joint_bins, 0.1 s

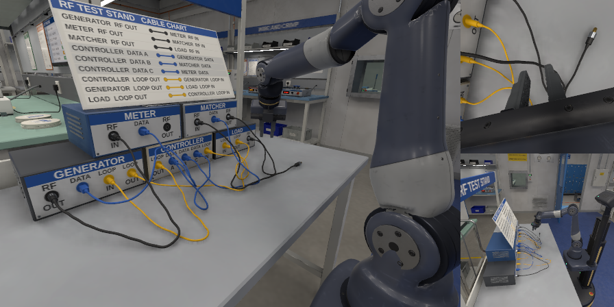R joints 21 20 81 -17 59 43, 501 -233 131, 22 -35 -91, -85 -52 0, 25. Torso joints 376. Base. Camera 87 426 319, 63 -71 -33, -74 -67 2

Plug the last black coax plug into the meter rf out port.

135 131 130 122 129 150 57 128 128 128 128
